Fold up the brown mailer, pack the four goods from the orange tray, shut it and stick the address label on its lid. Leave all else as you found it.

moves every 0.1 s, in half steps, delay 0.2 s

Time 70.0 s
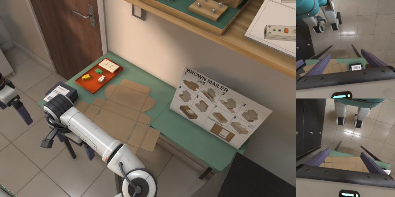C552 R450688330500600500412500548128e508633284 L386683361500600500413500549128e316611333

hold
B505500498
B516500492
B531500485
B544499480
B553499476
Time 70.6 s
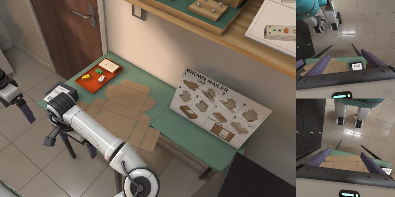C552 R453687333500600500413500550128e510633285 L389682364500600501414500550128e318611336

B556499474
B554499474
B547499478
B535499483
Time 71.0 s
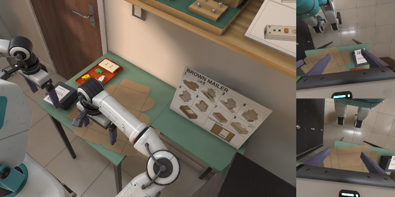C552 R471688349500600500417500556128e523633296 L410683385500600500417500556128e335611361

B521499490
hold
hold
B500500500
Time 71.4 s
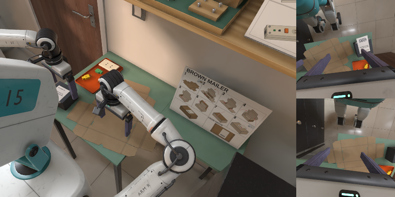C552 R483688358500600500420500560128e534633304 L424683397499600500420499560128e350611378

hold
L499498507500498500500
L494494510501494496500
L489488517502492491500
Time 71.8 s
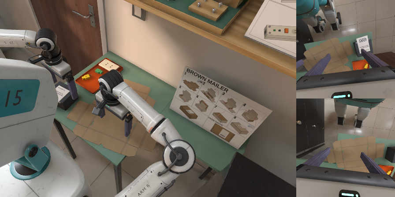C552 R483688357500600500420500560128e534633304 L423683397499600500420500560128e350611379

L486488522502490491500e472510489
L484484528503486490500e469512487
L480480533504484485500e461520488
L475480536503482481500e454528487
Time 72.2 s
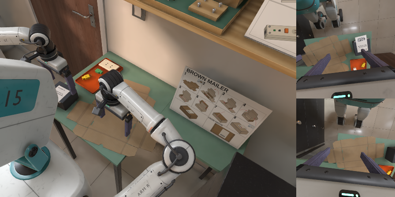C552 R483688357500600500420500560128e534633304 L421680401505600502416504554128e346613378

L472482539501482480500e451534487
L469482542501480480500e451540490
L469484542501480477500e451548490
L469488542501480474500e451556490
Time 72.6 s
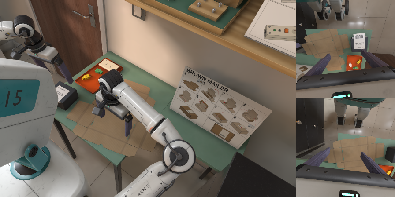C552 R483688357500600500420500560128e534633304 L415676409520598505411516542128e335619375

L471492541498480475500e454564495
L476496540496482473500e462570502
L486502538496484473500e469574505
L496506536495488472500e477582512
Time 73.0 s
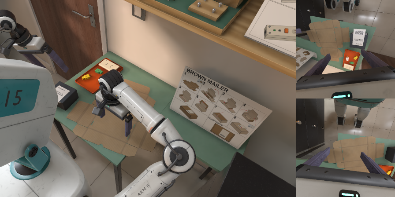C552 R483687357500600500420500560128e534633304 L409673419538592508410535528128e324632374

L506510534492490472500e489580519
L519512530492494472500e501580527
L535512527494498474500e511578536
L553510521494502476500e526574543
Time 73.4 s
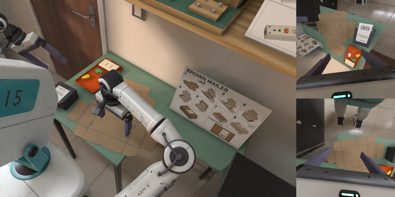C552 R483688357500600500420500560128e534633304 L409675426557582507418555518128e319650376

L568508516494506479500e538568551
L579504509494510482500e550556553
L587500503495512488500e561544555
L586506492495514496500e567528554
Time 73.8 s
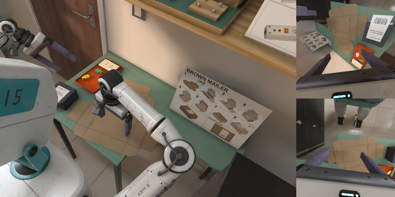C552 R483687357500600500420500560128e534632304 L421677430571571501430570516128e325667385

L575522483495516506500e565512547
L559538477494516519500e562498542
L542548475495514527500e552484534
L529546475498512530500e549478529
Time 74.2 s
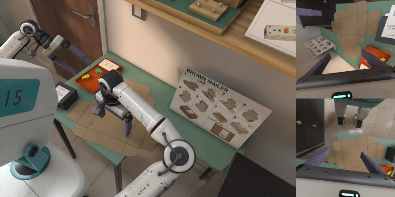C552 R483688357500600500420500560128e534633304 L439680428569571489432570521128e340674397

L521542478501512533500e553478527
L513536485503510534500e549470523
L506530490506508534500e546464520
Re501502498 L500522494508506533500e544462516
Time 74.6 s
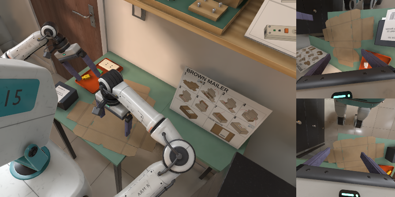C552 R483687357500600500420500560128e534632304 L445690423549585483419552528128e352670404

L496516499510506532500e542464512
L493510502509504529500e533462507
L490506505511502528500e530464505
L488502508512500523500e529468503
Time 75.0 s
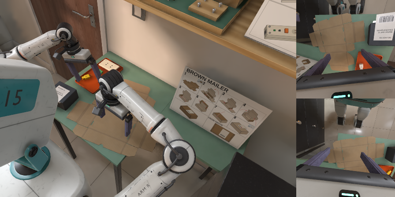C552 R483687357500600500420500560128e534633304 L445695422526596487411529535128e362662408

L488500508512500520500e523470501
L487496510510500519500e517470499
L488494508508498515500
L492496506507498511500
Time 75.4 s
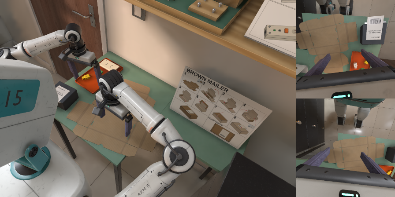C552 R483688357500600500420500560128e534633304 L442695423508600495407509537128e368654408

L493498505504500508500
L495498503502500504500
hold
L500500500
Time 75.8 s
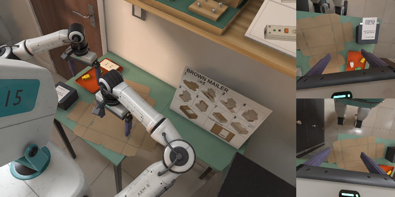C552 R483688357500600500420500560128e534633304 L440694425500600499407500536128e371651408

hold
hold
R530520523500496500460 L500514500500500500460e494490498
R560538543500490500460 L499530502500500500460e490490497
R571546552500488500460 L497536503500500500460e488500498
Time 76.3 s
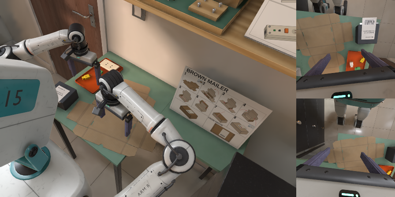C552 R483688358500600500419500559128e534633304 L440694425500600500407500536128e371651408

R571544552500488500500 L495536503
R571542552501488498500 L495534503500500500460
R571544552501488498460 L497536503500500500460
R571546552501488498460 L497536503500500500460
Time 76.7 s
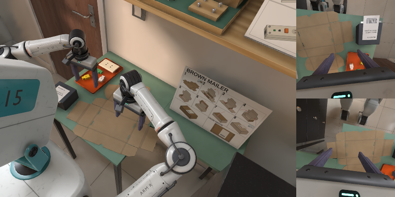C552 R499698369499600499414500552098e537640305 L440702425500600500407500536085e369651408

R569544551501488498460 L495534503500500500460
R569544551501488498460 L496534502500500500462
R568544553503490500470 L497534503
R570544554503490500500 L497536503
